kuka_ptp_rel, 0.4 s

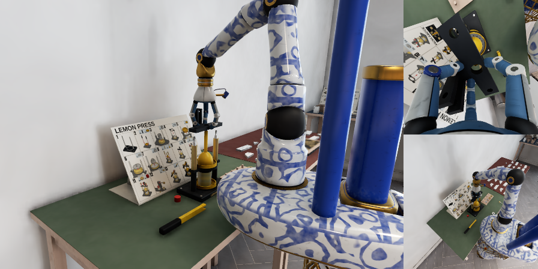R joints 72 10 47 117 -9 57 -128, 380 -180 272, 0 1 -100, -28 96 1, 38, tips 0 -22 146, 30 18 146, -20 12 146. Torso joints 585. Base. Camera -20 778 493, 38 -89 -24, -92 -40 2

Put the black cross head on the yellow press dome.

PTP_REL {A1 -0.29, A2 0.80, A3 -0.31, A4 0.67, A5 -0.27, A6 -1.44, A7 0.71}
GRIP(22.9)
